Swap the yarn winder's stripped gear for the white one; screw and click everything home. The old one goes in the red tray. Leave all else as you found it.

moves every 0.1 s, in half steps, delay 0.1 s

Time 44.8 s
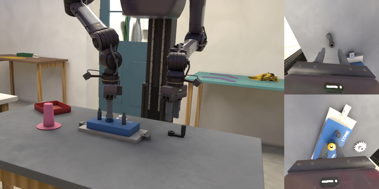C513 R472576488500600500489500599025e429468535 L533575486500600500437500422042e564501569

hold
hold
R501498502500514500500
R499500504500554500500
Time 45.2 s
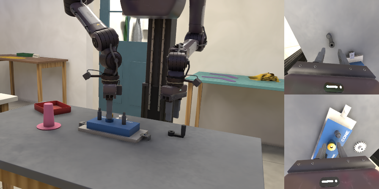C513 R472576488500600500490500600036e429468535 L532575487500600500437500422042e564501569

R498500507500592500500
R498500505500606500500
R499498503500606500500
R501498502498606501500
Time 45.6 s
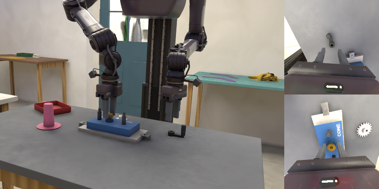C513 R472576489500600500555500583036e428473538 L532575486500600500437500422042e564501569

R501500502498606501500
R501500502500606500500
R499498503500606500500
R501498502500606500500
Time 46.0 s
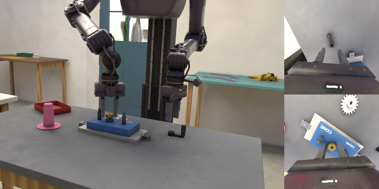C513 R472576489500600500599500516036e429479543 L532575487500600500437500422042e564501569

R501498502500608500500e515530524
R501500504500608500500
R501500504500606500500
R501498502500606500500
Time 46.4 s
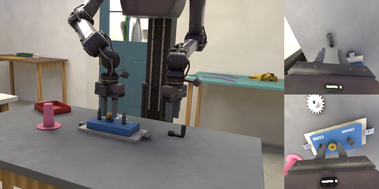C513 R472577489500600500578500438036e431485549 L532575487500600500437500422042e564501569

R500498500501606502500
R501498502501606502500
R501498502498606501500
R499500503498606501500
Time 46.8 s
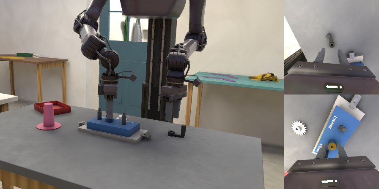C513 R472576489500600501508501400036e435491554 L532575486500600500437500422042e564501569

R501500502500606500500e533528533
R501498502500606500500
R499498503500606500500
R501498502500606500500
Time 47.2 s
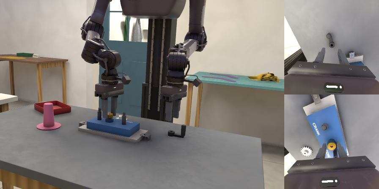C513 R472576489500600500432500427036e442497562 L532575487500600500437500422042e564501569

R501500502500606500500
R501500502501606502500
R501498502499606503500
R498498501498604501500
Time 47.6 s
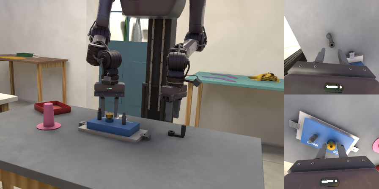C513 R472577489500600501400500501036e449501569 L532575487500600500437500422042e564501569

R498498501498604501500
R501498502500606500500
R501500502500606500500
R500500500498604501500
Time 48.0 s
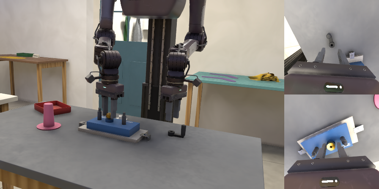C513 R472577489501600501440500580036e456503575 L532575487500600500437500422042e564501569

R500498500498606501500
R499498503500606500500
R499498503500592500500
R499500503501550502500
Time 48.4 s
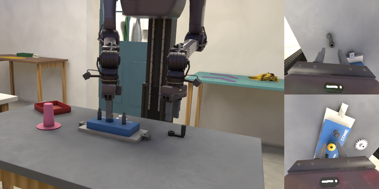C513 R472576489501600500507500600036e460504577 L532575487500600500437500422042e564501569

R499500503499514503500
hold
hold
R501498502500498500464
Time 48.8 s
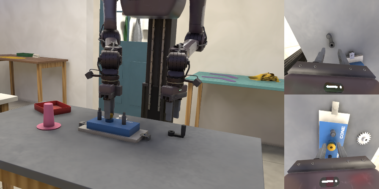C513 R472577489500600500521500598036e461503577 L532575486500600500437500422042e564501569

hold
hold
hold
hold
hold
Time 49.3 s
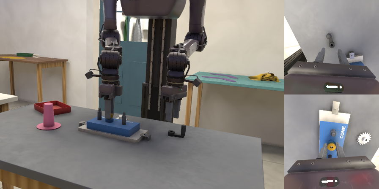C513 R472577489500600500520500598027e461503577 L532575486500600500437500422042e564501569

R499498503500488500500
R499498503500446500500
R499498503500408500500
R499498504500394500500e474498492
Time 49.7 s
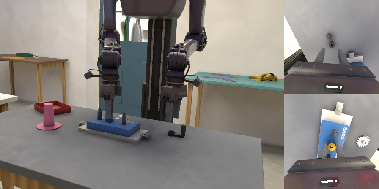C513 R472576489500600500502500600027e460504577 L533575486500600500437500422042e564501569

R499498504500392500500
R499498504500392500500
R499498504500394500500
R498498505500394500500
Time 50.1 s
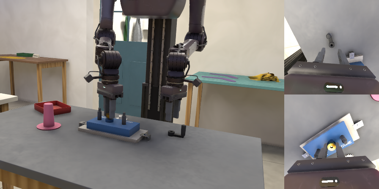C513 R472576488500600500428500570027e455503575 L532575486500600500437500422042e564501569

R498498505500392500500
R498498505500392500500
R498498505500392500500e468486465
R498498505500392500500
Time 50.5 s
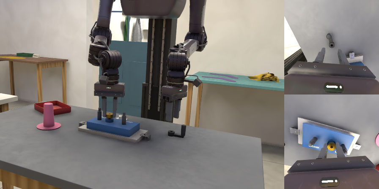C513 R472576488500600500400500495027e450501570 L533575486500600500437500422042e564501569

R498498505500392500500
R498498505498394501500
R498498505498394501500
R496498506501392502500
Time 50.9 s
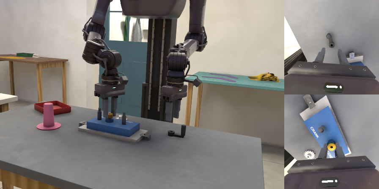C513 R472576488500600500436500423027e442497562 L533575486500600500437500422042e564501569

R496498506501392502500
R496498506501392502500
R496498506499392503500
R496498506498392501500
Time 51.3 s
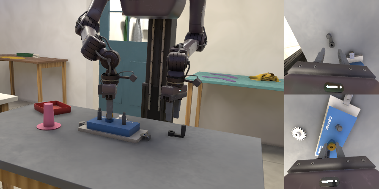C513 R472576488500600500513500401027e436492555 L533575486500600500437500422042e564501569

R496498506500392500500
R496498506500394500500
R496498506500394500500
R497498503500392500500
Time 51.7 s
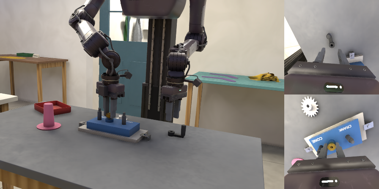C513 R472576489500600500582500442027e431485549 L533575486500600500437500422042e564501569

R497498503500392500500
R497498503500392500500
R498496505500392500500
R498496505500392500500
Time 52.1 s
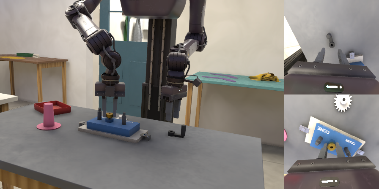C513 R472576489500600500598500521027e429479543 L533575487500600500437500422042e564501569

R497496503499392498500
R498496505500394500500
R498496505500394500500
R498496505500392500500
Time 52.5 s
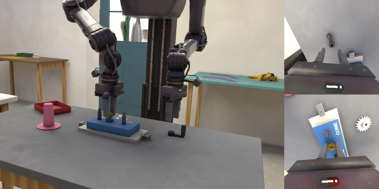C513 R472576489500600500551500586027e427473538 L533575486500600500437500422042e564501569

R499496504500406500500
R499496504500448500500
hold
hold
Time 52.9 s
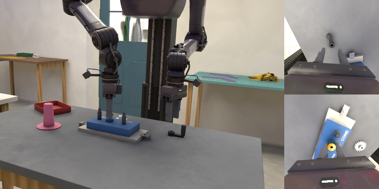C513 R472575488500600499490501599026e427467535 L533575486500600500437500422042e564501569

R499498504502544499500 L499498503499500498504
R499498504502588499500e503532520
R499498504501604502500
R499498504500604500500
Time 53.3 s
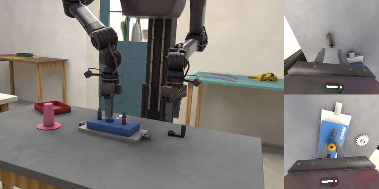C513 R472575489501600500522500598026e427470537 L532575486500600500437500422046e565501568

R499498503500604500500
R499498503500604500500
R499498503500604500500
R499496503501604502500
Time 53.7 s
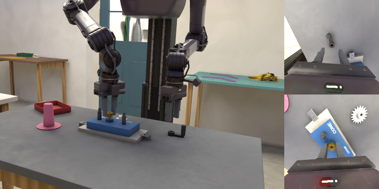C513 R472575489500600500585500552026e428476542 L532575486500600500437500422046e565501568

R499498503501604502500
R499498503498602501500
R499498503498602501500
R497498503500604500500
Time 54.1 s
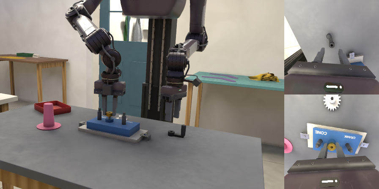C513 R472575489500600500594500466026e430483547 L533575486500600500437500422046e565501568

R497498503500604500500
R497496503501604502500
R497496503501604502500e523528524
R497498503500602500500
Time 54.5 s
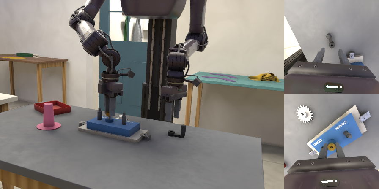C513 R472575489500600500549500413026e432488551 L533575486500600500437500422046e565501568

R501498502500602500500
R503498501500604500500
R503498501500604500500
R503498501498602501500
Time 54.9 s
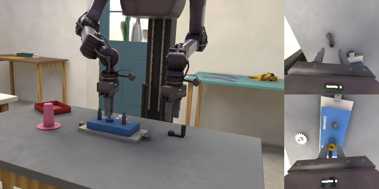C513 R471574489500600501472501404026e438494557 L532575486500600500437500422046e565501568

R501498502498602501500
R501496502500604500500
R500496500500604500500
R500498500500602500500
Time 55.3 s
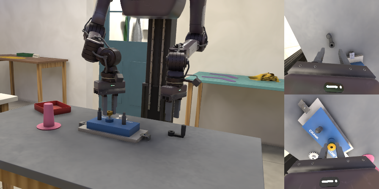C513 R472574489500600500411500454026e445499564 L532575486500600500437500422046e565501568

R501498502500602500500
R499494503498596501500 L497498503
R499482503498562501500 L484492503500508500500
R496470506500528500500 L465484504500516500500
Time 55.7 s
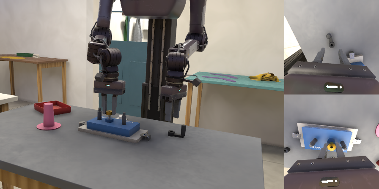C513 R472574489500600500405500530026e451502572 L532575487500600500437500422046e565501568

R480462516500520500500 L443476506500518500500
R459460529500524500500 L424470506500518500500
R438474546500528500500 L413468506498518501500
R422492555501528502500 L407470508501518502500
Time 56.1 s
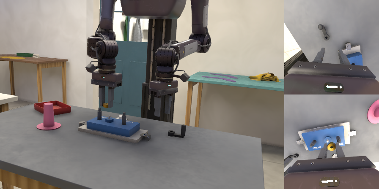C513 R467566492501600500413501549026e455504578 L520570487500600500427500431046e568503562

R417508559501526502500 L405474506501518502500
R419518559500526500500 L402476505500518500500
R421526558500528500500 L403484507500518500500
R422532555500528500500 L403492507501518502500
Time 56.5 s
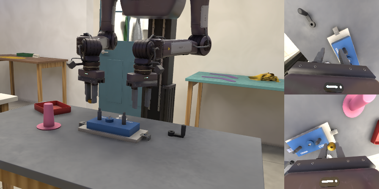C513 R449567504500600500426500567026e455506591 L499565488500600500418500442046e564505549

R424540555500528500500 L406506506501518502500
R428546553500528500500 L413522506500518500500
R433552549501528502500 L432542505500518500500
R441556542501528502500e466494518 L456554503499518503500
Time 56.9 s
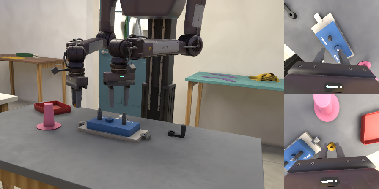C513 R432576516501600500442500582026e452505600 L478567489501600500411501454046e551505540

R462552530498526501500 L480550503499514503500
R481544517498524501500 L496538501501510502500
R494534508501514502500 L504528501501506502500
R501520502501504502500 L504520501
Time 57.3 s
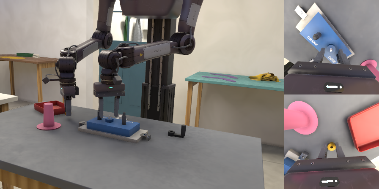C513 R422588523501600500460500592026e447504603 L471577489501600500407501464046e544504539

R503508501 L503510501
hold
R502500499
hold
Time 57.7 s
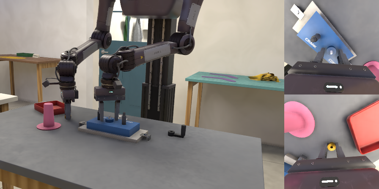C513 R422591523500600500462500592026e446504602 L472580489500600500406500465046e544504539

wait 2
L504500499
hold
L504500499
hold
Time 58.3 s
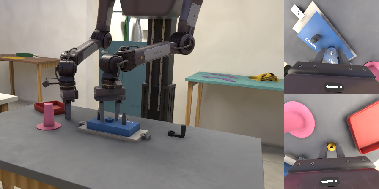C513 R422591523500600500462500592026e446504602 L472580489500600500406500465046e544504539

hold
R503498501
hold
hold
hold
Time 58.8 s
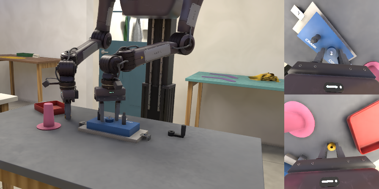C513 R422591523500600500462500592026e446504602 L472580488500600500406500465046e544504539

R503498501500500500510 L503498501500500500460
L503498501500500500460
L503498501500500500460
hold
L503498501500500500460
